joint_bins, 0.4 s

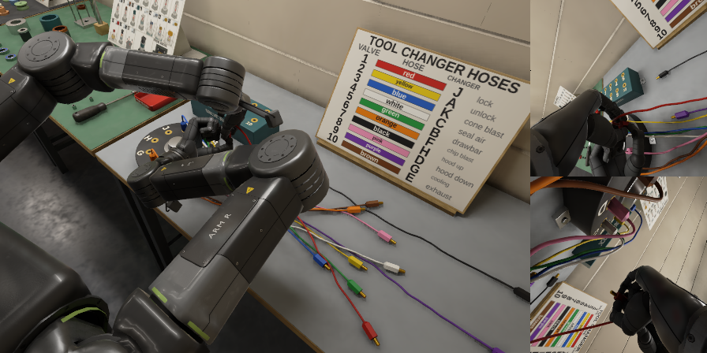R joints 106 10 -116 115 6 -104 27, 538 -38 151, 77 -64 0, 64 77 0, 3, tips 18 33 106, 18 59 107, 6 45 63, -10 43 56, -22 42 51. L joints 113 -2 -93 76 67 -104 74, 531 -32 168, -5 34 -94, -99 -14 0, 8, tips 15 -32 125, 24 -54 126, 7 -55 126, -9 -40 59, -21 -40 54. Torso joints 234. Base. Camera 53 -390 645, 60 33 -73, 49 -87 0

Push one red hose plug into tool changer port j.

128 128 128 128 128 128 128 21 128 122 130 127 134 128 128 128 128 128 128 128 128 128 128 128 128 128 128 128 128 128 0 128 128 128 128 128 128 128 128 128 127 127 127 128 128 127 128 128 128 128
